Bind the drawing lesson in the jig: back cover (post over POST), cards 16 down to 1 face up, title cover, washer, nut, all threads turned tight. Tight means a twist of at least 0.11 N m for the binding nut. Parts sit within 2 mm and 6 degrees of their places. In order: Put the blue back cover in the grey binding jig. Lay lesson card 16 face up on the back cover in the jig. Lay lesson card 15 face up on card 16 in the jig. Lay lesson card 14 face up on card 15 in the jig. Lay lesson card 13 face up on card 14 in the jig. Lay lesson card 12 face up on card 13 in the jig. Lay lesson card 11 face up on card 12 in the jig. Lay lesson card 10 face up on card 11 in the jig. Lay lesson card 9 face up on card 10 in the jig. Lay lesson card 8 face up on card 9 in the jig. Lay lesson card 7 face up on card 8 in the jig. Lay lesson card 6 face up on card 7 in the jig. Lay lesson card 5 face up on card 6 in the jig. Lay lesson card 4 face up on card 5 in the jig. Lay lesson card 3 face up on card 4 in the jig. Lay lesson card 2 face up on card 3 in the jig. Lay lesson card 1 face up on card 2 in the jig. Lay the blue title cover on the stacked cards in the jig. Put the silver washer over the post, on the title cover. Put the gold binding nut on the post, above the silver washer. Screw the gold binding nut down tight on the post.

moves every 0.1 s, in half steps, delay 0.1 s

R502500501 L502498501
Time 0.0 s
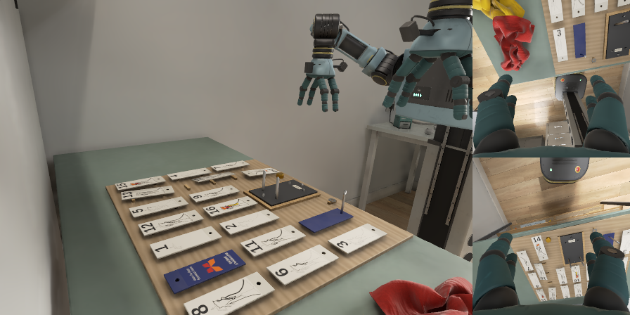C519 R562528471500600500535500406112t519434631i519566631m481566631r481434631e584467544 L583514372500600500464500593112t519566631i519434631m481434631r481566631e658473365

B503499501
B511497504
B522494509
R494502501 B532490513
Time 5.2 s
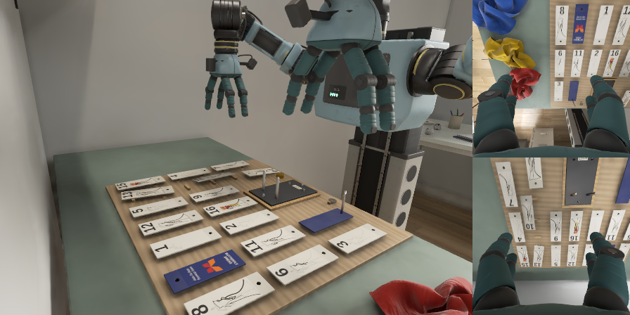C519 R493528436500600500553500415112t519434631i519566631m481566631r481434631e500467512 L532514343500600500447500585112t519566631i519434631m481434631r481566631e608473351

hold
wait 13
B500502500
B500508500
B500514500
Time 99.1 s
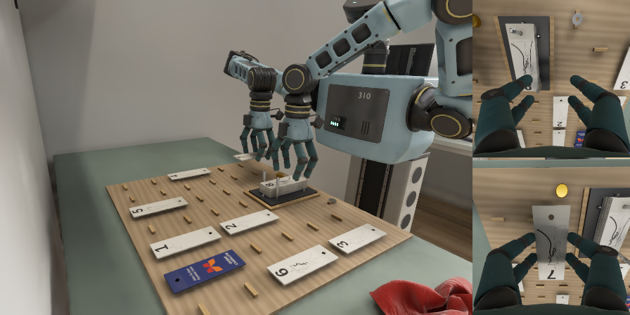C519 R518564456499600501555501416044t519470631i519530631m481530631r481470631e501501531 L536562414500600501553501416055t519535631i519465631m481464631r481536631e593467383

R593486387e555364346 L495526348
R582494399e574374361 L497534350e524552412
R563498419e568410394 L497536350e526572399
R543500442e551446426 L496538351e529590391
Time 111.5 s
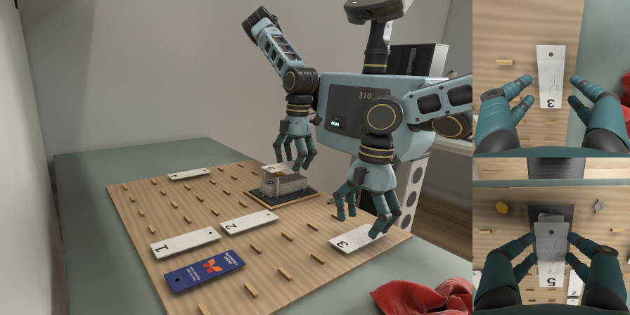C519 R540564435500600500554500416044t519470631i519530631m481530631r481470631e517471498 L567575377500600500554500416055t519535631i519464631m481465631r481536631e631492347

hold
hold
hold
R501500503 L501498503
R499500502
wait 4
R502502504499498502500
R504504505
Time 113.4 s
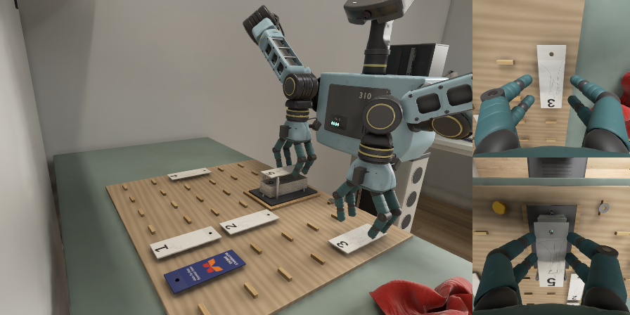C519 R540568436500600500555500417044t519470631i519530631m481530631r481470631e518471496 L567575378500600500554500416055t519535631i519464631m481465631r481536631e631492347

hold
R501508503
R501518503e507498486
R501528503e510496478
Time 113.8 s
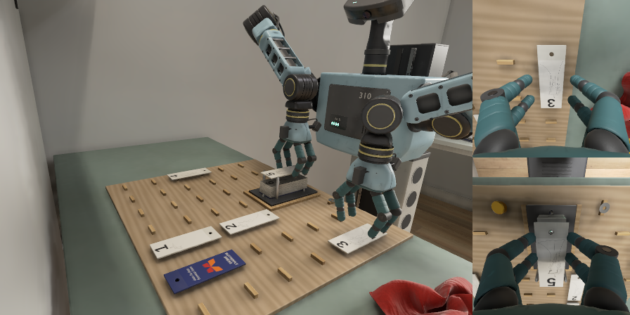C519 R540569436500600500555500417044t519470631i519530631m481530631r481470631e518471495 L567575378500600500554500416055t519535631i519464631m481465631r481536631e631492347

R502530501t500503499i500495499m500494499r500506499e511496476
R502524501t500501500i500498500m500498500r500502500e508498481
Rt500499500i500501500m500501500r500499500e506498487
R501506503t500497500i500503500m500503500r500497500
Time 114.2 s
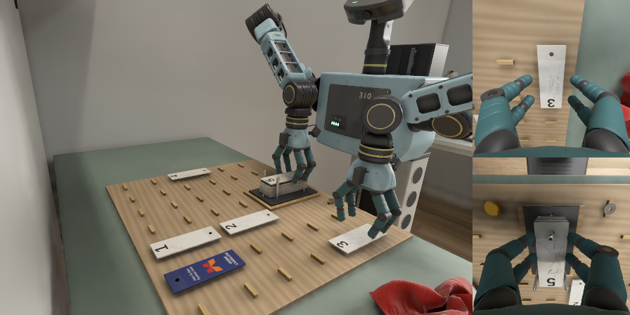C519 R540573435500600500555500417045t519470631i519531631m481530631r481469631e520470492 L567575377500600500554500416055t519535631i519464631m481465631r481536631e631491347

R501500503t500495500i500505500m500505500r500495500
R501488503
R501474503t500497500
R491448506
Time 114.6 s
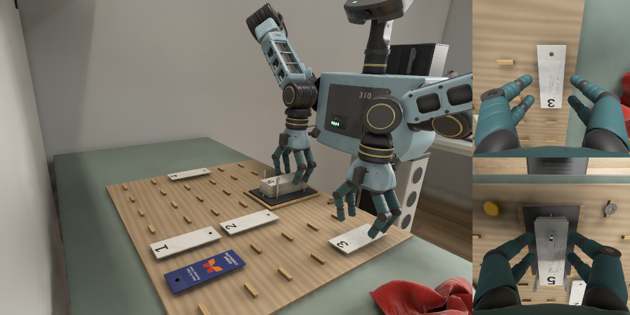C519 R540573436500600500555500417054t519465631i519535631m481535631r481465631e520470492 L567575377500600500554500416055t519535631i519464631m481465631r481536631e631491347

R474430513
R439438526m500501500
R403458538
R375482547
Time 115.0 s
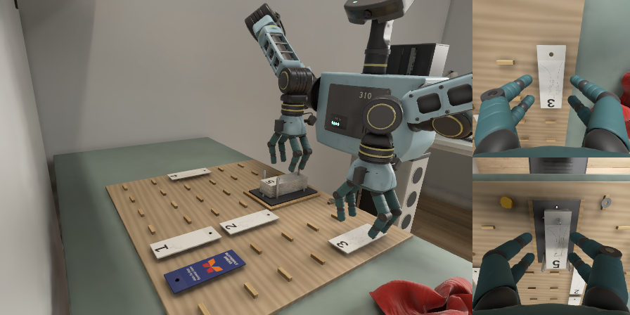C519 R535563437500600500555500417055t519464631i519536631m481536631r481464631e519469500 L567575377500600500554501416055t519535631i519464631m481465631r481536631e631491347

R362496553
R358510555e455552576
R358520555502502501500e445572576
R359528553e439594574
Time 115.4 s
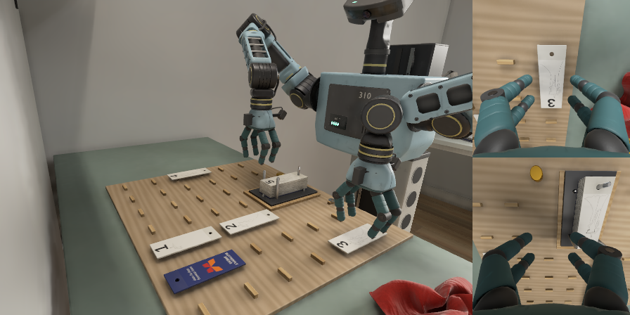C519 R514563444501600499555499417055t519464631i519536631m481536631r481464631e513474513 L567575378500600500554501416055t519535631i519464631m481465631r481536631e631491347

R358534555e441606568
R359538556e450608562
R359538556e459606552
R362540555e470592540
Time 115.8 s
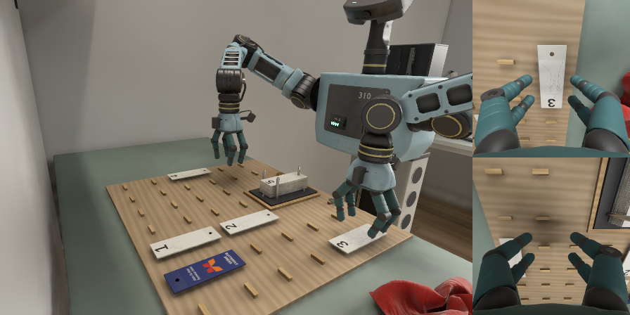C519 R492567452501600499555499417055t519464631i519536631m481536631r481464631e504489524 L566575378500600500554500416055t519535631i519464631m481465631r481536631e631492347

R366538553e476582527
R382534547e483562515
R403528538
R432520528
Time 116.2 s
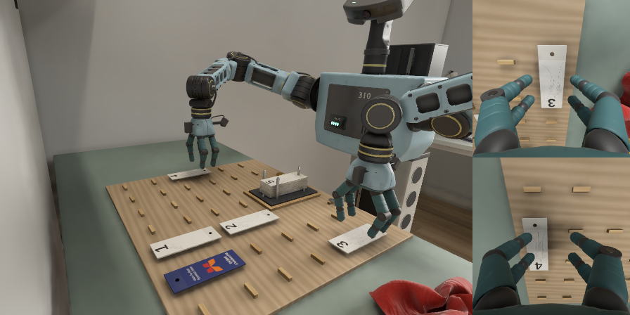C519 R472573459501600500555499416055t519464631i519536631m481536631r481464631e500502529 L566575378500600500554500416055t519535631i519464631m481465631r481536631e631492347

R457512516
hold
hold
hold
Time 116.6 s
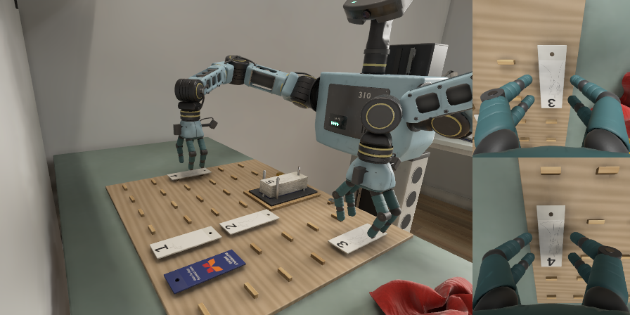C519 R465575462501600500555500416055t519464631i519536631m481536631r481464631e499505530 L566575378500600500554500416055t519535631i519464631m481465631r481536631e631491347

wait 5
R503498499
hold
hold
R502506501
R500516500
R500530500
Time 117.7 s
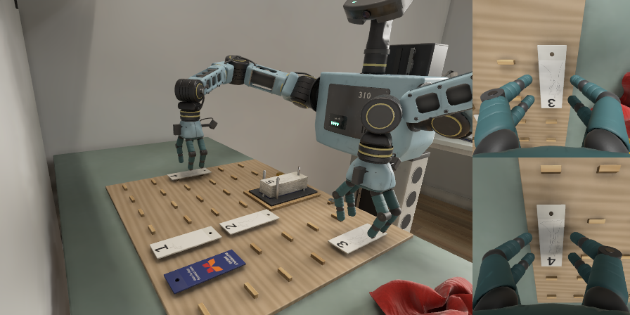C519 R465575462500600500555500416055t519464631i519536631m481536631r481464631e499505529 L566575378500600500554500416055t519535631i519464631m481465631r481536631e631491347

R501542498
R503542499
R503534499t500505500i500495500m500495500r500505500
R502522501
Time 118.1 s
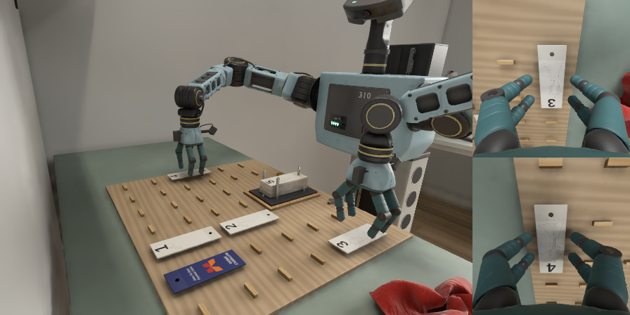C519 R465581462500600500555500416055t519464631i519536631m481536631r481464631e498507528 L566575378500600500554500416055t519535631i519464631m481465631r481536631e631491347

R502514501t500505500i500495500m500495500r500505500
Rt500505500i500495500m500495500r500505500
Rt500501500i500499500m500499500r500501500
Rt500503500i500494499m500494499r500506499
